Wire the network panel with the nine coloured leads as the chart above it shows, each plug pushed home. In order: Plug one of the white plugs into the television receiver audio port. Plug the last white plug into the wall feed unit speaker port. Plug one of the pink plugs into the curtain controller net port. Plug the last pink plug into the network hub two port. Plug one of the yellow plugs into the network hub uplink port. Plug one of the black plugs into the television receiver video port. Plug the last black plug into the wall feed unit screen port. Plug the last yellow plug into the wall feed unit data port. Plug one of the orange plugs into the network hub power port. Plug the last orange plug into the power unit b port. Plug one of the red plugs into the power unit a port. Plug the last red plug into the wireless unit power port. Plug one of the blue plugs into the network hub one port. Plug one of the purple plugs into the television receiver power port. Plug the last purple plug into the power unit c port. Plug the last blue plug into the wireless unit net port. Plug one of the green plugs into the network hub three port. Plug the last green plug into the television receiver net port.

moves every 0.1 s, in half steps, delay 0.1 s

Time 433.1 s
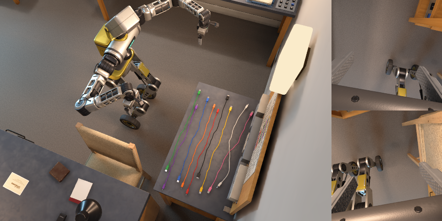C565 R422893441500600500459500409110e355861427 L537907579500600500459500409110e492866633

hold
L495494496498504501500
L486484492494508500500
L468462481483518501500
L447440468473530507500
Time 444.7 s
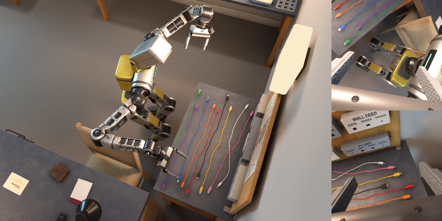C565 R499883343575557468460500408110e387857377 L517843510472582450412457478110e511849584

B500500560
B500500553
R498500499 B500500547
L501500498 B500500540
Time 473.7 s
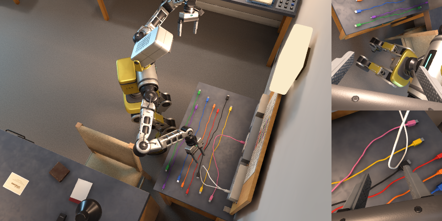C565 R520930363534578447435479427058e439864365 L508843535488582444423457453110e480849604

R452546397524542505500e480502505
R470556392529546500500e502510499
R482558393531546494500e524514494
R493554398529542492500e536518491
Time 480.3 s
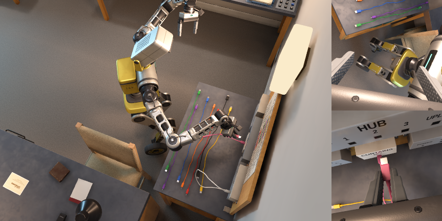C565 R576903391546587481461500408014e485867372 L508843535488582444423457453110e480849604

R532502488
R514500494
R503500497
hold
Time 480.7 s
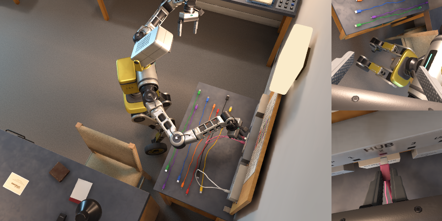C565 R582903389546587481461500408014e490867375 L508843535488582444423457453110e480849604

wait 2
R500502500
R502504499
R507504496
R512502495
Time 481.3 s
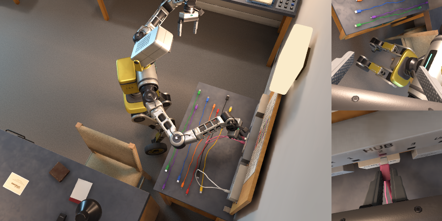C565 R583904389546587481461500408014e490867375 L508843535488582444423457453110e480849604

R514500496
R512500495
R510502494
hold
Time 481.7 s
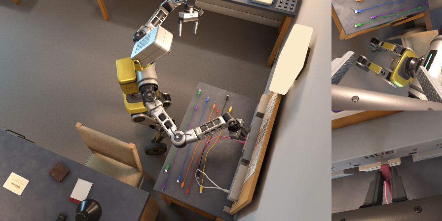C565 R585903388546587481461500408014e492868376 L507843535488582444423457453110e480849604

hold
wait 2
R511502497
R519502493e514492510 Le501500498
R526502489
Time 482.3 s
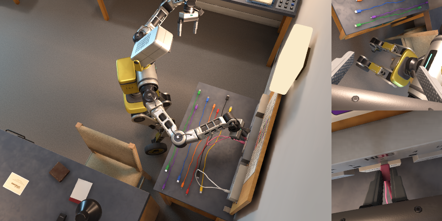C565 R585903388546587481461500408014e493868377 L507843535488582444423457453110e480849604

R530502488499500498500
R524502490
hold
hold
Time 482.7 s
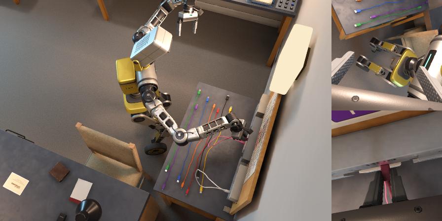C565 R587903387543588482461500408014e495866378 L507843535489582444423457453110e480849604

R512504495
R502504499498500493512
R500504500
hold
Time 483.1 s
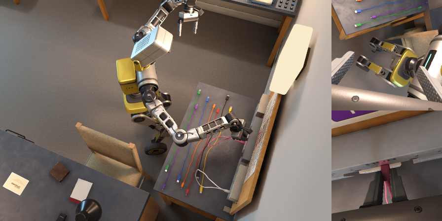C565 R587903387545588481461500408022e494867378 L507843535488582444423457453110e480849604

R500498500
R498496499
R493486502
R485472508501498498500
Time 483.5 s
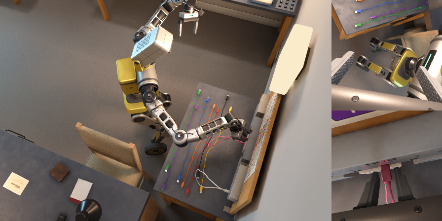C565 R587904387545587481461500408026e494867377 L508843535488582444423457453110e480849604

R472462525502490499500
R462460547505480497500
R457478571507464496500
R458504588509448496500
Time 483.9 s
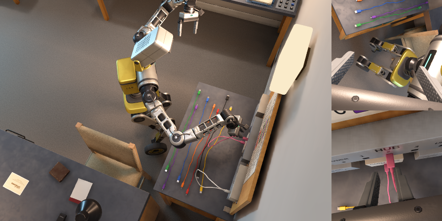C565 R581896393548586486469502405026e490865375 L508843535488582444423457453110e480849604

R466536598508440500500
R471558602507434504500
R478578600504432507500
R482588595500432508500e525514513
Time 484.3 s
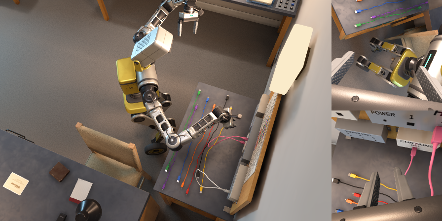C565 R573902414549586512512507401026e485868372 L507843535488582444423457453110e480849604

R484592593498432508500e537516523
R487588592496434505500
R490588588495436505500
R501580584493438504500
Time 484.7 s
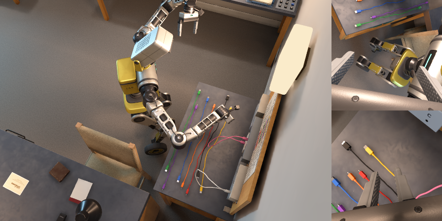C565 R570922435532589532559508420026e493872377 L507843535488582444423457453110e480849604

R521576579487440501500
R537570575484444498500
R536552558485456496500
R525534536488472497500
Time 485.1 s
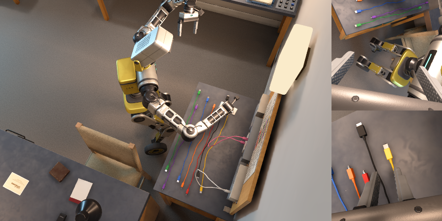C565 R574939453515593535588503453026e508879392 L508843535488582444423457453110e480849604

R515514515495486496500
R505504504
hold
R500498500500502500500
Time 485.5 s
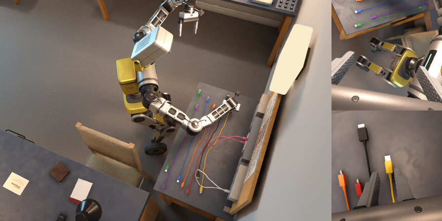C565 R578944457512594532594500466026e513882399 L508843535488582444423457453110e480849604

hold
R502502501502500499500
R503516503514504496500e489508487
R505530505527508491500e478522475
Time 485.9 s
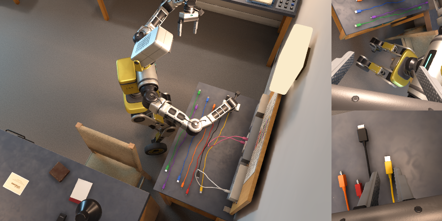C565 R578944458513593534594500465026e513882399 L508844535488582444423457453110e480849604

R505542505535508487500
R507546506535508487500
R503536503523508492500
R502522501
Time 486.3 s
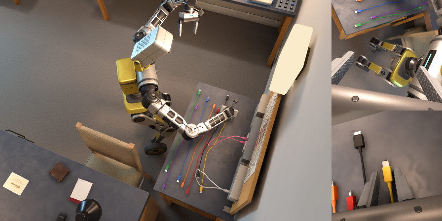C565 R579953459523581553591501459026e507889394 L508843535488582444423457453110e480849604

R502510501
R500504500501500498474
hold
hold
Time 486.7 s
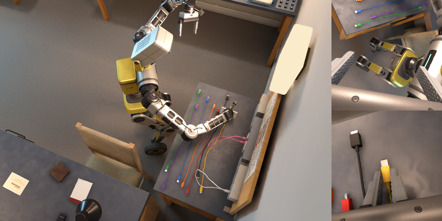C565 R579955459525580555591500458014e506891394 L508843535488582444423457453110e480849604

hold
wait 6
R498486499
R492474498498500501500
R470462487491504502500
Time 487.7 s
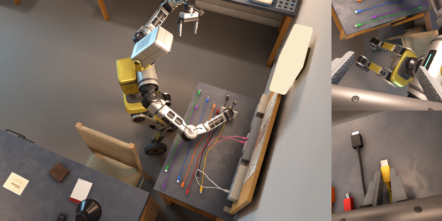C565 R579953459525580555591500458014e506891393 L508844535488582444423457453110e480849604

R443456475485510502500
R421458465480514505500
R404466458475516507500
R391470453473518509500
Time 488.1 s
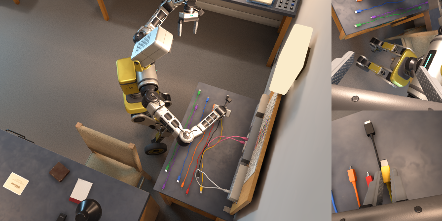C565 R565944453527587542587496451014e500883384 L507843535488582444423457453110e480849604

R386468449473520509500
R392466440474522509500
R406466430479526509500
R425464412488532507500
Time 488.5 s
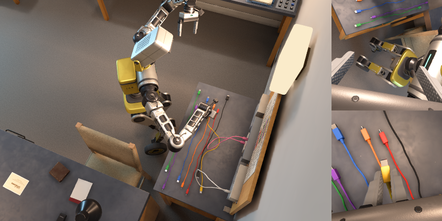C565 R539936439527595518577490437014e483874371 L508843535488582444423457453110e480849604

R442460396493538504500
R451460393496540505500
R463462396499538504500
R488460397502542499500
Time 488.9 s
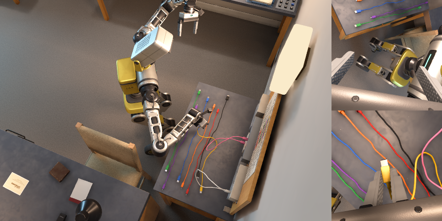C565 R529928419528596508559489420014e465868365 L507843535488582444423457453110e480849604

R516454399507550491500e431490495
R548452405511556484500
R573450412514560479500
R585450414511562476500
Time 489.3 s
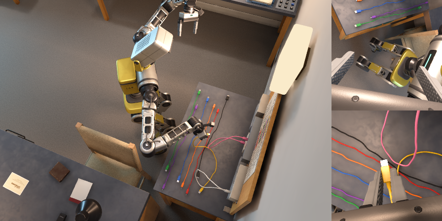C565 R534918398538593501522492403014e450864364 L507843535488582444423457453110e480849604

R586448416508562473500
R585450418504560472500
R582454421501554475500
R576468436499538481500
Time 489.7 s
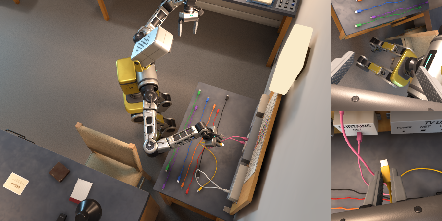C565 R553907379552584485476498403014e455865364 L507843535488582444423457453110e480849604

R570480451499522487500
R565490460499510496500
R559496467
R546500478498500499500
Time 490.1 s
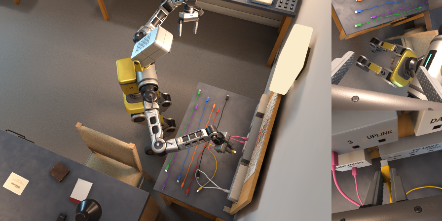C565 R567903368555581477461501408014e466867365 L508843535488582444423457453110e480849604

R529500485
R514500494
hold
hold
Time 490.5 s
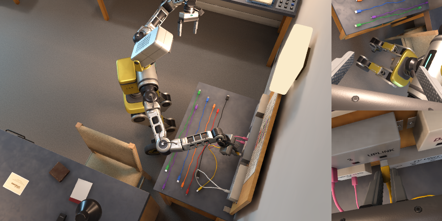C565 R573903365555580477461500408014e472868367 L508843535488582444423457453110e480849604

hold
R500502500
R502502499
R509502496
R516500494
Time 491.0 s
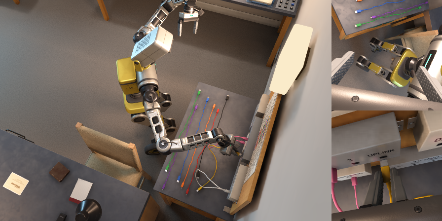C565 R573903365555580477461500408014e472868367 L507843535488582444423457453110e480849604

R519500491498500499500
R521500493
R523500492
R524500490
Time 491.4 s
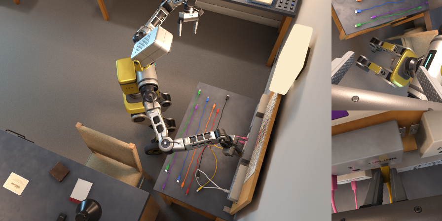C565 R577903363554581477461499408014e476868368 L507843535488582444423457453110e480849604

R521500491
R516500494
hold
hold
R509500496
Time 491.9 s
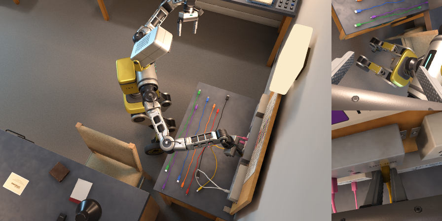C565 R577903363553581477461499408014e478868369 L507843535489582444423457453110e480849604

R502500499500500494512
R502500501
hold
hold
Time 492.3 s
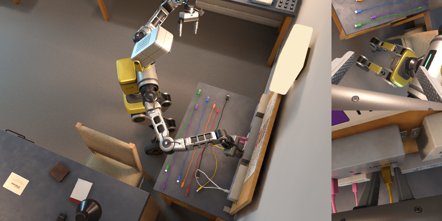C565 R578903363555580477461500408026e476868368 L508843535488582444423457453110e480849604

R498498501
R491488504
R481474509500498500504
R467462522502496501500
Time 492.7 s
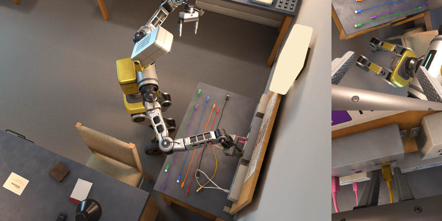C565 R576901364556580477461500408026e476868368 L508844535488582444423457453110e480849604

R456458539506492500500
R447466568513484497500
R444482594520476495500
R455502608521470498500
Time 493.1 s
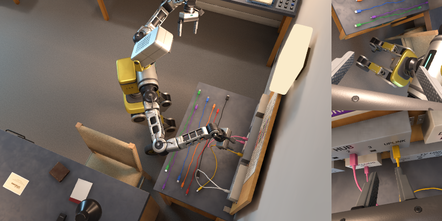C565 R566893376559580487470507405030e468866366 L508843535488582444423457453110e480849604

R469520610518466501500
R490542607515464504500
R509558602511462505500
R518566605509460507500
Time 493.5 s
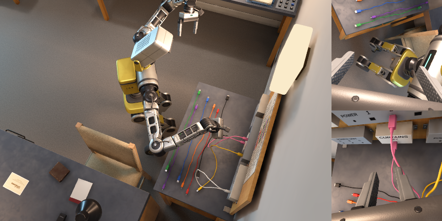C565 R562899399558580513495519402030e463866365 L507843535488582444423457453110e480849604

R520570607506460508500
R520572607506460508500e569514522 Le500500500
R520570607504458507500e575512529
R519562603498458506500
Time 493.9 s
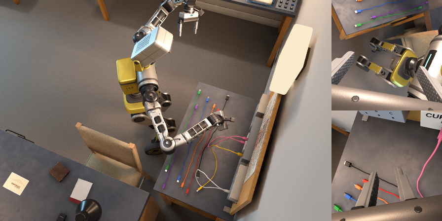C565 R566915423546583533523524406030e476869368 L508843535488582444423457453110e480849604

R514560604492456506500
R515554608486452504500
R515554615481448501500
R517554617478446498500e591518588
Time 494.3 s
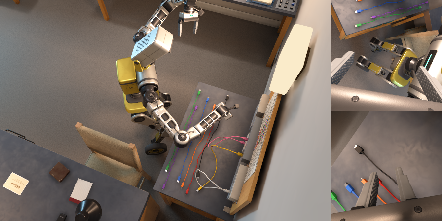C565 R570928447529587540555519418030e495874379 L508843535488582444423457453110e480849604

R515552615476448495500
R515546608479452494500
R512544597483456493500
R508532573487468494500
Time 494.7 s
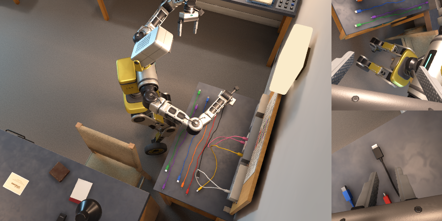C565 R574939471517593534582505444030e513878399 L508843535488582444423457453110e480849604

R507522548491480495500
R504510522495490496500
R500504506
hold
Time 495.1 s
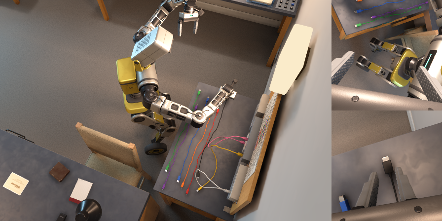C565 R575943480515594530589500455030e519881411 L508843535488582444423457453110e480849604

hold
R501516502516496494500
R505532505529494487500
R505544505535494485500
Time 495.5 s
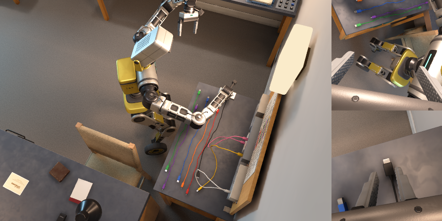C565 R576946481518591538590500457030e518883409 L507844535488582444423457453110e480849604

R504546507535492485500
R503538503522496489500e483530487
R502522501509500496500
R500508500502500499500
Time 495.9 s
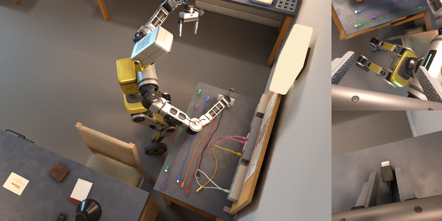C565 R576954482524580555592500461030e513892404 L508843535488582444423457453110e480849604

R498504499500500500470
hold
hold
R500500500
